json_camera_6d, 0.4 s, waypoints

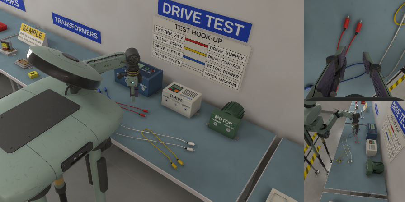R -99 -24 1566, -2 80 59, -7 59 -80, 34. Base. Camera 1053, 5 -80 -60
{"arm": {"position": [-0.099, -0.024, 1.566], "rotation": [0.997, 0.055, -0.048, -0.071, 0.592, -0.803], "gripper": 0.034}, "base": [0.000, 0.000, 0.000]}

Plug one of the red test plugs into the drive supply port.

{"arm": {"position": [-0.043, 0.019, 1.630], "rotation": [0.917, 0.234, -0.322, -0.398, 0.536, -0.744], "gripper": 0.034}, "base": [0.000, 0.000, 0.000]}
